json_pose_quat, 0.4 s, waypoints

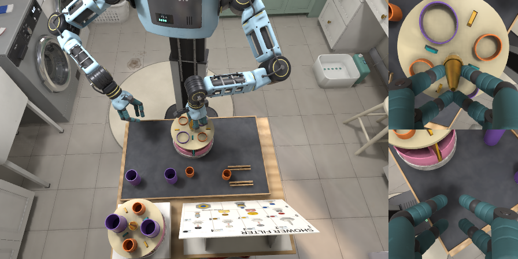R 403 -138 167, 19 49 -85, 93 -36 0, 14, tips 19 -15 131, 19 15 131, -19 15 131, -19 -15 131. L 396 118 178, 0 0 -100, -83 -55 0, 15, tips 19 15 130, 19 -16 131, -19 -5 127, -19 6 127. Base. Camera 886 197 1034, -47 -8 -88, -15 99 -1
{"right": {"position": [0.403, -0.138, 0.167], "rotation": [0.154, -0.792, -0.545, -0.226], "gripper": 0.014, "thumb": [0.019, -0.015, 0.131], "index": [0.019, 0.015, 0.131], "middle": [-0.019, 0.015, 0.131], "ring": [-0.019, -0.015, 0.131]}, "left": {"position": [0.396, 0.118, 0.178], "rotation": [0.001, -0.882, 0.472, 0.002], "gripper": 0.015, "thumb": [0.019, 0.015, 0.130], "index": [0.019, -0.016, 0.131], "middle": [-0.019, -0.005, 0.127], "ring": [-0.019, 0.006, 0.127]}, "base": [0.000, 0.000, 0.000]}

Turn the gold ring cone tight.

{"left": {"position": [0.415, 0.119, 0.177], "rotation": [-0.002, -0.513, 0.859, 0.001], "gripper": 0.001, "thumb": [0.019, 0.000, 0.124], "index": [0.019, 0.009, 0.120], "middle": [-0.019, 0.006, 0.120], "ring": [-0.019, -0.006, 0.121]}}
